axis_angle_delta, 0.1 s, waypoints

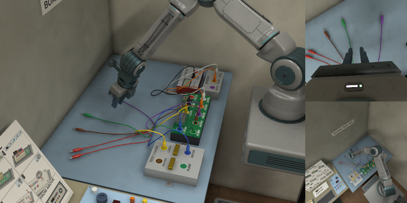R 664 -3 96, 35 -14 -93, -38 -93 0, 22. Base. Camera 215 1172 1008, 21 -78 -58, -96 -26 1

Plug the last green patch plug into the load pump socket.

position: 6.3 -0.3 -1.0; rotation: -0.28 -0.87 0.41 14.1
base: 0.0 0.0 0.0
